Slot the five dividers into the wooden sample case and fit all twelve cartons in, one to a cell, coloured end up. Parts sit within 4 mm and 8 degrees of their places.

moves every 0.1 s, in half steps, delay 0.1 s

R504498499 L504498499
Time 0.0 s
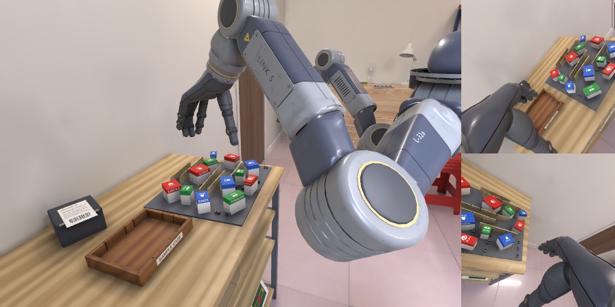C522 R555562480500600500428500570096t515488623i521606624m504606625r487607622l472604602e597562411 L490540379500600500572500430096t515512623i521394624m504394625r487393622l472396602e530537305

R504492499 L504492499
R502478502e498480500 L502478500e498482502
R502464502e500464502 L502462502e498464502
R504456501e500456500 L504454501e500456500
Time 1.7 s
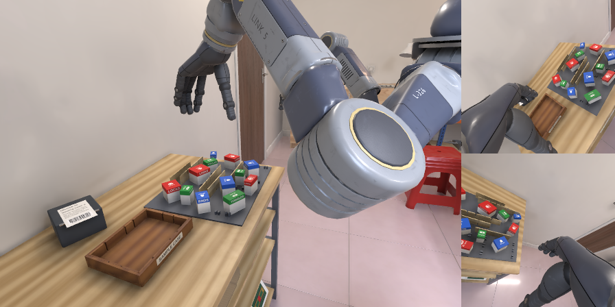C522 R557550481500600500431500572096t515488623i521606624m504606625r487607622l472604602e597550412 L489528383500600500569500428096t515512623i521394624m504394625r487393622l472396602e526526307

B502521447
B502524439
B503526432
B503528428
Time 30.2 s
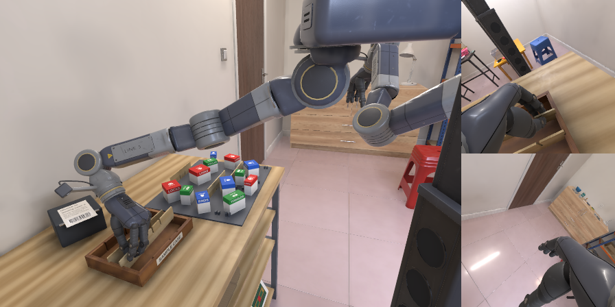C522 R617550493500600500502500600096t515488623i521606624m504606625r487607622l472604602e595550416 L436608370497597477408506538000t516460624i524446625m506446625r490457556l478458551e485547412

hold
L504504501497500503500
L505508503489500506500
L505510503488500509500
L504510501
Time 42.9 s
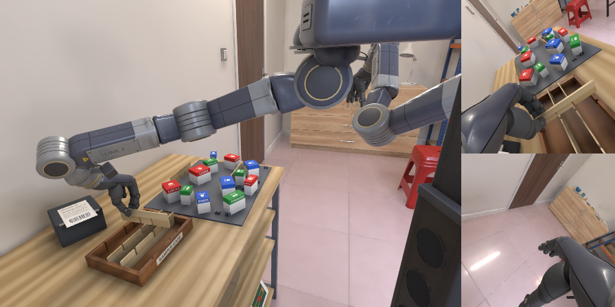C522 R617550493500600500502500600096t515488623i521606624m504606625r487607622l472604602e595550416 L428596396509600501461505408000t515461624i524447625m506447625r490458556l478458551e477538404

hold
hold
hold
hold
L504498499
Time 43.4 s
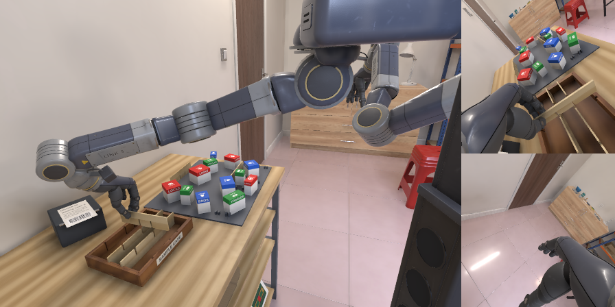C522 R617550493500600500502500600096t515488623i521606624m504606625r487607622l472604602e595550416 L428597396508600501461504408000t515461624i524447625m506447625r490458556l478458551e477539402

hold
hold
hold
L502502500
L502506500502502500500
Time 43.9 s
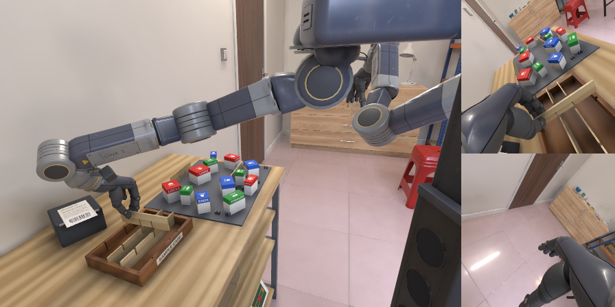C522 R617550493500600500502500600096t515488623i521606624m504606625r487607622l472604602e595550416 L428597396508600501461504408000t515461624i524447625m506447625r490458556l478458551e477539402

L504510499
L503510497
L502508498
L502508498
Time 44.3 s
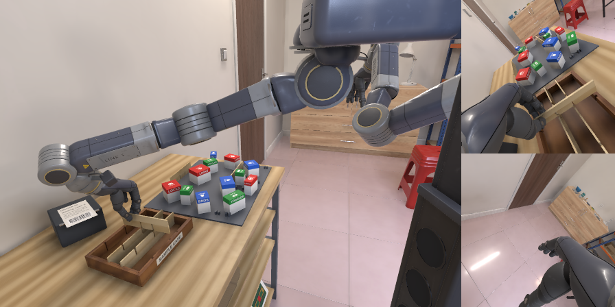C522 R617550493500600500502500600096t515488623i521606624m504606625r487607622l472604602e595550416 L428599396508600502460505409000t515461624i524447625m506447625r490458556l478458551e477540402

L502510500
L502510500
L504506499
L501504496
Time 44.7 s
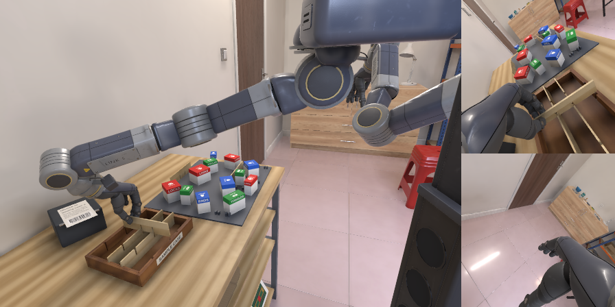C522 R617550493500600500502500600096t515488623i521606624m504606625r487607622l472604602e595550416 L428602396508600502460505409000t515461624i524447625m506447625r490458556l478458551e477541401

L500504498
L498504500
L500504502500500502500
L502504500501500504500
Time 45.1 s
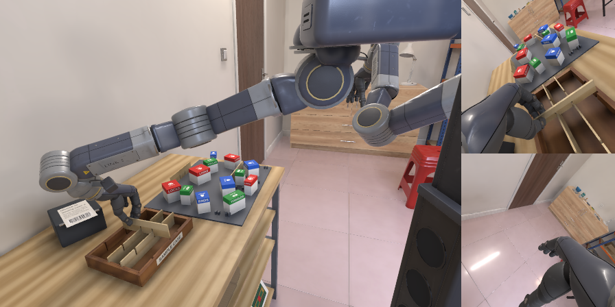C522 R617550493500600500502500600096t515488623i521606624m504606625r487607622l472604602e595550416 L428603396508600502460505409000t515461624i524447625m506447625r490458556l478458551e477541400

L503504497501500504500
L503502495503500505500
L505504497503500505500
L507506496503500505500
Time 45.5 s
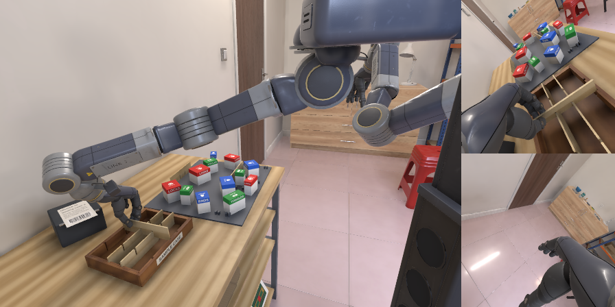C522 R617550493500600500502500600096t515488623i521606624m504606625r487607622l472604602e595550416 L428604396505600503460505409000t515461624i524447625m506447625r490458556l478458551e478542401

L505508497501500504500
L504510499500500502500
L504510499
L502508498
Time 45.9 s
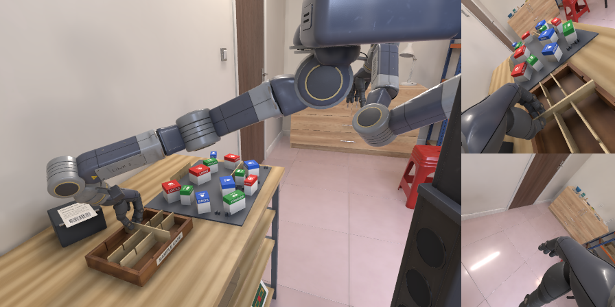C522 R617550493500600500502500600096t515488623i521606624m504606625r487607622l472604602e595550416 L428607396503600504460505409000t515461624i524447625m506447625r490458556l478458551e479544402

L502508498
L504510499
L504506499
L503502497
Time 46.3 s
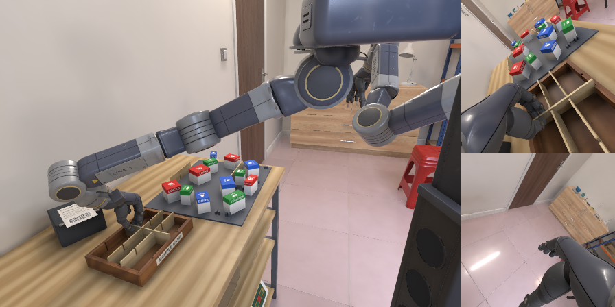C522 R616550493500600500502500600096t515488623i521606624m504606625r487607622l472604602e595550416 L428609396503600504460505409000t515461624i524447625m506447625r490458556l478458551e479544401

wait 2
Lt500494498i499503499m500503498
L502498498t500498500i500501500m500501500
Lt500501500i500499500m500499500
Lt500502500i500498500m500498500
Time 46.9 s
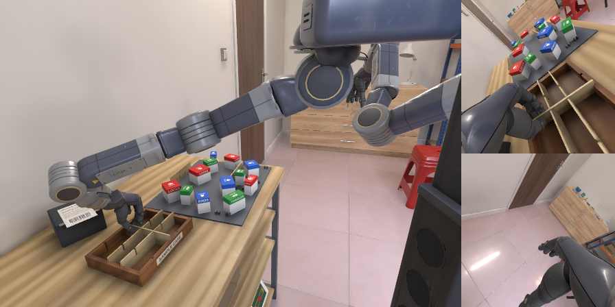C522 R617550493500600500502500600096t515488623i521606624m504606625r487607622l472604602e595550416 L428609396502600504460505409000t515461624i524446625m506447625r490458556l478458551e479545401

L502498500t500503500i500496500m500496500
Lt500503500
Li500497500m500496500r500501502l500501501
L502492498t500502500i500497500m500497500r500501504l501502503
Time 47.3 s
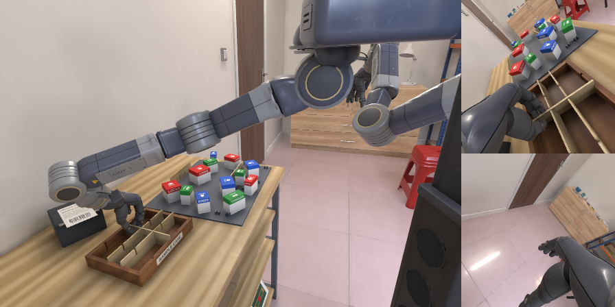C522 R617550493500600500502500600096t515488623i521606624m504606625r487607622l472604602e595550416 L428609396503600504460505409006t515464624i524443625m506443625r490458556l478458551e479545401

L502472498l501502506
L503452505500496500500r500501506l500500504
L509442539500472500500t500501500m500499500l500501503e514478564
L515446577500446498500r500501505l500500502e537478603
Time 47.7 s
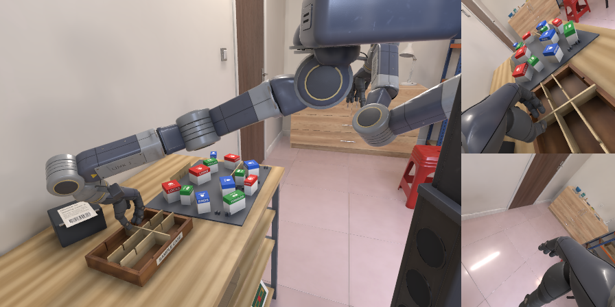C522 R616550493500600500502500600096t515488623i521606624m504606625r487607622l472604602e595550416 L428604396502600504461505408011t515466624i524440625m506440625r490459561l478460556e479543403

L521466606498434498500r500500502e561486620
L522486618498432498500r500500502l501500502e579490618
L520496620500430498500e594488610
L520498620500430498500e606486600
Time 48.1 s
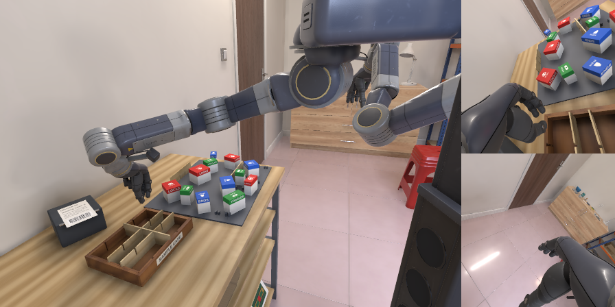C522 R617550493500600500502500600096t515488623i521606624m504606625r487607622l472604602e596550416 L432596418501600504506504400012t515467624i524440625m506440625r490460565l478460558e492539428

L522498620498430498500e618484589
L522498620498430498500l500500501e625482575
L523498622496430499500e621480557
L520498620496432499500e611478541
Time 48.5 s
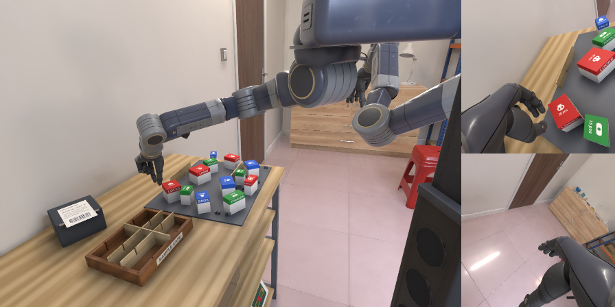C522 R617550493500600500502500600096t515488623i521606624m504606625r487607622l472604602e595550416 L436596445501600503556502417012t515467624i524440625m506440625r490460566l479461559e517536448

L517500607496438501500e588478526
L514502593497446503500e563474517
L513506577498456502500e541482509
L509510559500472502500
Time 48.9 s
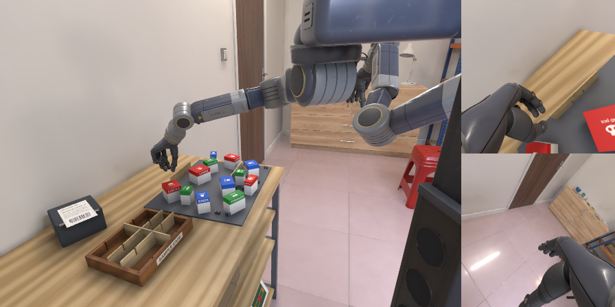C522 R617550493500600500502500600096t515488623i521606624m504606625r487607622l472604602e595550416 L440597468501600500588499452012t515467624i524440625m506440625r490460566l478461560e537530454

L506512536500484502500
hold
hold
hold
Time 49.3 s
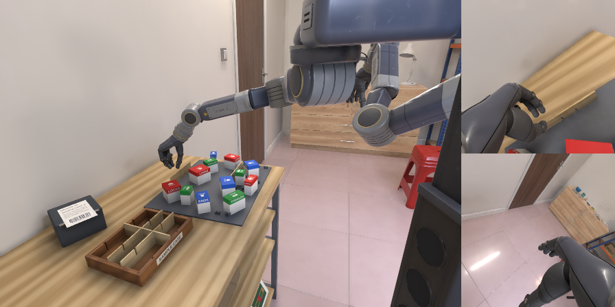C522 R616550493500600500502500600096t515488623i521606624m504606625r487607622l472604602e595550415 L441599477500600500594500465012t515467624i524440625m506440625r490460566l478461560e540531454

hold
hold
L502510500
L504522499
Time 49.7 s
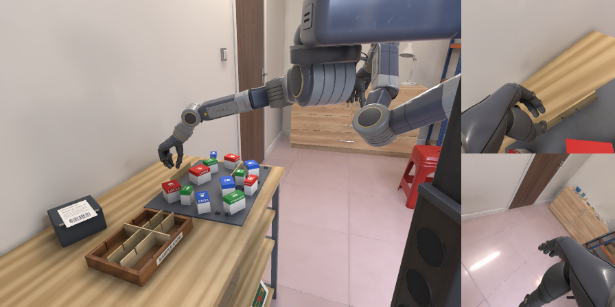C522 R617550493500600500502500600096t515488623i521606624m504606625r487607622l472604602e595550416 L441599477499600500594501465012t515467624i524440625m506440625r490460566l478461560e540531455

L503532497
L502536498t500497500i500503500m500503500
L502532498t500496500m500504500e491512496
L501522496i500504500m500504500
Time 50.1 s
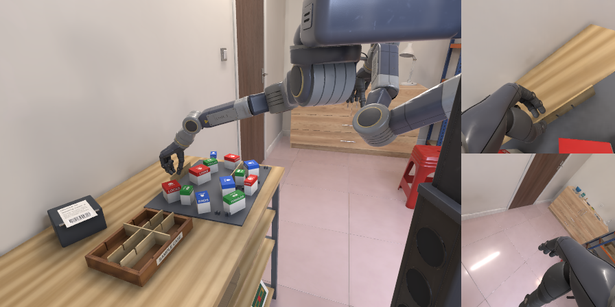C522 R617550493500600500502500600096t515488623i521606624m504606625r487607622l472604602e595550416 L441607477500600500594500465009t515465624i524441625m506441625r490460566l478461560e539535453

L502508498500500500500t500497500i500504500m500504500
Lt500497500i500504500m500504500
Lt500497500i500504500m500504500
Lt500500501m500502500
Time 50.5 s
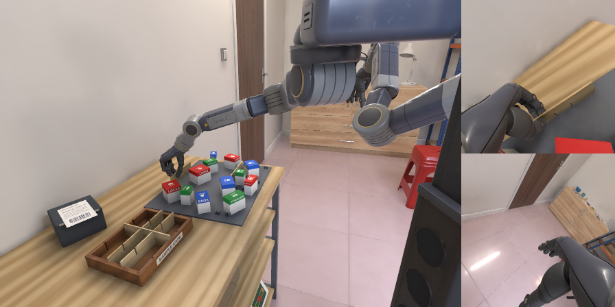C522 R617550493500600500502500600096t515488623i521606624m504606625r487607622l472604602e595550416 L441609477500600500594500465001t515462624i524446625m506446625r490460566l478461560e538536453

Lt501496499i499501499m500501499l501500499
Lt501491497i499502499m500502498r500500497l501500498
Lt501488495i499503498m500503497l501500497
Lt501490496i499504498m500504498r500500497
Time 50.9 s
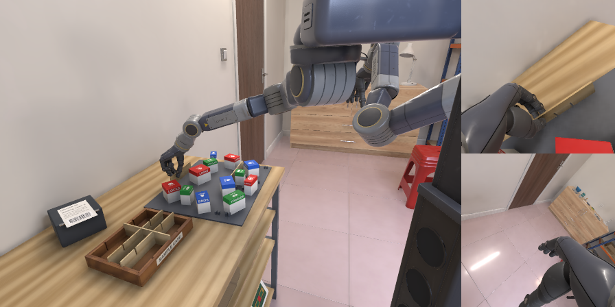C522 R617550493500600500502500600096t515488623i521606624m504606625r487607622l472604602e595550416 L441609477500600500594500465000t515461624i524446625m506446625r490460564l479461558e538536453

Li499506498m499506498r500500497l501500498
Lr500500497l501500498
Ll500500498
Lt501490497r500500497l500500498
L502494498
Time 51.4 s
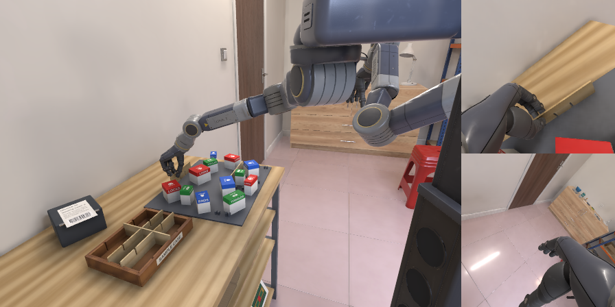C522 R617550493500600500502500600096t515488623i521606624m504606625r487607622l472604602e595550416 L441609477500600500594500465000t515461624i524447625m506447625r490460561l479460555e538536453

L502476498m500504498r500499497l500499498
L500452498
L490420500
L473402498r500499499l500499498e477450509
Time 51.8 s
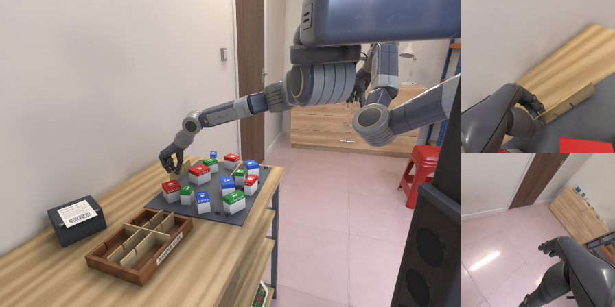C522 R616550493500600500502500600096t515488623i521606624m504606625r487607622l472604602e595550416 L441604477500600500594500465000t515461624i524447625m506447625r490460558l478460553e539533454

L437420493e443456500
L413452484500504498500
L425480449500520498500r500499499e416500480
L457494415502540498500e434492480
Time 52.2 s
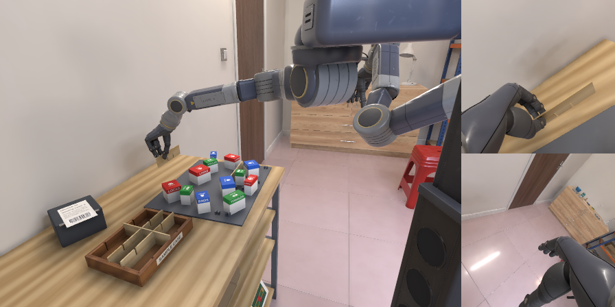C522 R617550493500600500502500600096t515488623i521606624m504606625r487607622l472604602e595550416 L428588476500600500593500464000t515461624i524447625m506447625r490459557l478459551e527525454

L486496399503554497500e436476479
L504494395506562499500e430482472
L511496391504568499500e426494463
L516500388504570499500e416500451
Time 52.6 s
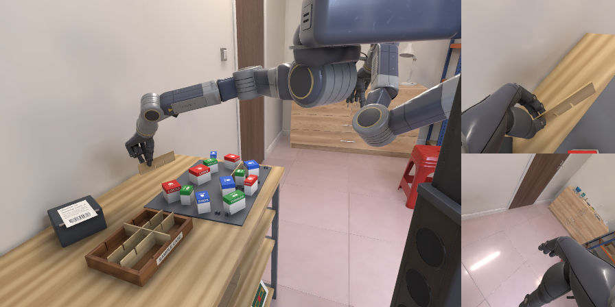C522 R617550493500600500502500600096t515488623i521606624m504606625r487607622l472604602e595550416 L423587456503600501574499433000t515461624i524447625m506447625r490458556l478459551e513522449

L520500385503572497500e415504441
L522498385505574497500e415512429
L524502384505574497500e417520418
L526506384505572497500e426520414
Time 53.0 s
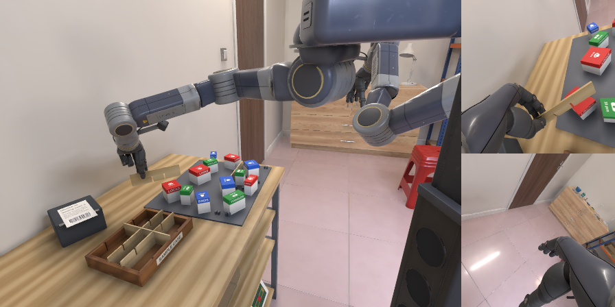C522 R616550493500600500502500600096t515488623i521606624m504606625r487607622l472604602e595550416 L426587432504600503529501404000t515461624i524447625m506447625r490458556l478459551e495523436

L523516391505570497500
L521530399503568497500
L518538424503554497500
L511538459503536497500
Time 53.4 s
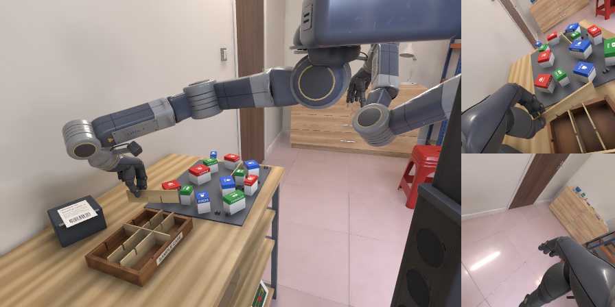C522 R617550493500600500502500600096t515488623i521606624m504606625r487607622l472604602e595550416 L431591408507600504476505403000t515461624i524447625m506447625r490458556l478459551e481529418

L506526482502518500500
L503510493500506500500
hold
hold
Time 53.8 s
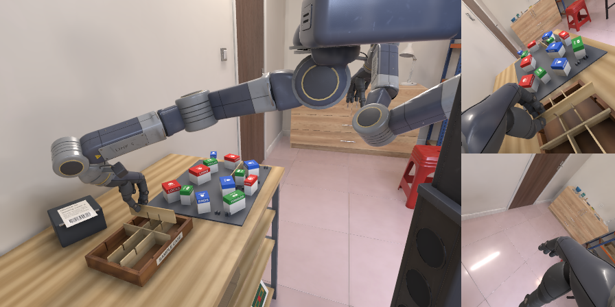C522 R617550493500600500502500600096t515488623i521606624m504606625r487607622l472604602e595550416 L432597403509599504460508409000t515461624i524447625m506447625r490458556l478459551e479533410

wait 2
L502500500
L502504500
L502508500498498500500
L502508498
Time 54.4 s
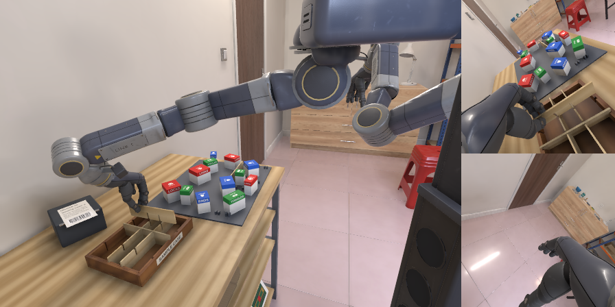C522 R617550493500600500502500600096t515488623i521606624m504606625r487607622l472604602e595550416 L432597403509599504460507409000t515461624i524447625m506447625r490458556l478459551e479533410

L502508498
L502510498
L503510497
L504508499
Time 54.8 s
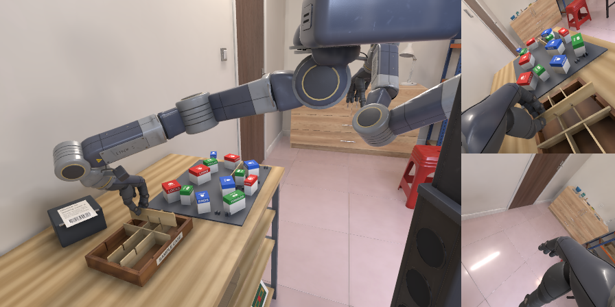C522 R617550493500600500502500600096t515488623i521606624m504606625r487607622l472604602e595550416 L432600403509600503461507408000t515461624i524447625m506447625r490458556l478459551e479535410

L502508502
L502506500
L501504496
L498504498
